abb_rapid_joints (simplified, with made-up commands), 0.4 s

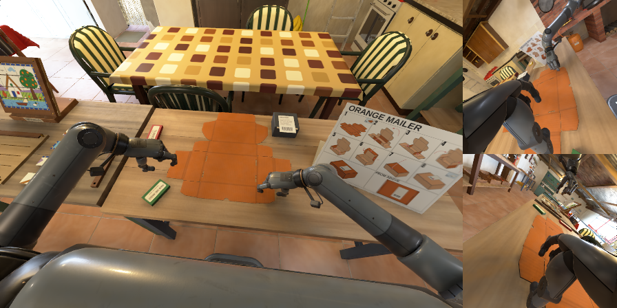R joints 7 52 -37 114 80 -51 -53, 416 -117 16, 2 18 -98, 13 98 18, 34, tips 17 12 112, 27 81 113, 6 44 75, -13 40 66. L joints -17 51 11 130 89 -75 -44, 405 275 167, 4 -14 -99, -41 90 -15, 34, tips 17 -11 112, 27 -81 113, 6 -44 75, -13 -40 66. Torso joints 724. Base. Head 6 54. Camera 123 8 668, 58 6 -81, 11 -99 0
T_ROB_R: MoveAbsJ [6.8,51.5,-37.0,114.4,80.4,-50.9,-53.3], v10, fine, tool0;
T_ROB_R: g_MoveTo 34.3;
T_ROB_R: Set_thumb [17.5,11.8,112.0];
T_ROB_R: Set_index [27.0,81.3,113.1];
T_ROB_R: Set_middle [5.6,43.7,75.3];
T_ROB_R: Set_ring [-13.1,40.1,66.5];
T_ROB_L: MoveAbsJ [-16.6,51.2,11.3,130.0,88.8,-74.7,-44.3], v10, fine, tool0;
T_ROB_L: g_MoveTo 34.5;
T_ROB_L: Set_thumb [17.4,-11.4,112.0];
T_ROB_L: Set_index [27.0,-81.1,113.3];
T_ROB_L: Set_middle [5.6,-43.7,75.3];
T_ROB_L: Set_ring [-13.1,-40.0,66.2];
Set_torso [723.5];
Set_base [0.0,0.0,0.0];
Set_head [6.1,54.3];

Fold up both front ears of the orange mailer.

T_ROB_R: MoveAbsJ [6.8,51.6,-37.0,114.4,80.5,-50.9,-53.4], v10, fine, tool0;
T_ROB_R: g_MoveTo 33.9;
T_ROB_R: Set_thumb [17.4,11.7,112.0];
T_ROB_R: Set_index [26.9,81.4,113.1];
T_ROB_R: Set_middle [5.6,44.4,74.9];
T_ROB_R: Set_ring [-13.0,39.9,66.3];
T_ROB_L: MoveAbsJ [-6.6,47.6,-5.5,117.7,87.7,-73.8,-61.3], v300, fine, tool0;
T_ROB_L: Set_thumb [17.3,-11.4,112.0];
T_ROB_L: Set_index [26.9,-81.5,113.0];
T_ROB_L: Set_middle [5.6,-44.4,74.8];
T_ROB_L: Set_ring [-13.1,-40.0,66.1];
